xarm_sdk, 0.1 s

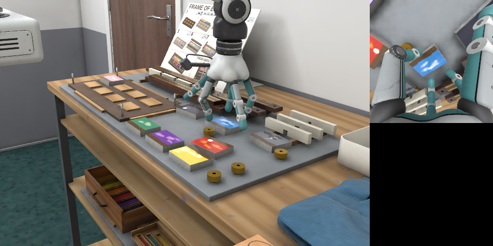R 566 -154 53, 0 6 -100, 100 0 0, 71, tips 0 -44 147, 111 -36 131, 26 35 147, -26 35 147, -113 -37 129. Base. Camera -13 -855 369, 51 78 -36, 83 -55 0
arm.set_servo_cartesian([565.7, -153.7, 53.2, -179.9, -3.2, 89.9])
arm.set_gripper_position(384)
arm.move_thumb(0.0, -43.6, 146.9)
arm.move_index(111.4, -35.9, 130.6)
arm.move_middle(25.8, 35.2, 146.8)
arm.move_ring(-25.7, 35.3, 146.6)
arm.move_little(-112.7, -36.6, 129.3)
base.move(0.0, 0.0, 0.0)

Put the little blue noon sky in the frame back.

arm.set_servo_cartesian([565.6, -153.7, 50.4, -179.9, -3.3, 89.9])
arm.set_gripper_position(385)
arm.move_thumb(0.0, -43.7, 146.9)
arm.move_index(113.6, -36.7, 128.3)
arm.move_middle(26.0, 35.3, 146.7)
arm.move_ring(-25.9, 35.4, 146.5)
arm.move_little(-112.6, -36.7, 129.4)
